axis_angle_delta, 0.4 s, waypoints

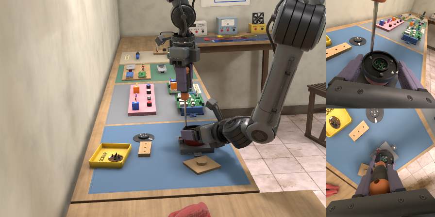R 376 29 206, -1 0 -100, -53 -85 1, 33. L 343 37 57, 43 -85 -31, -89 -45 0, 81. Base. Camera 505 1181 544, -5 -94 -33, -100 7 -4

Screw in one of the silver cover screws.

right position: 0.0 0.1 0.1; rotation: 0.00 0.00 1.00 55.2; gripper: 2.0
left position: 0.0 0.0 0.0; gripper: 7.2
base: 0.0 0.0 0.0
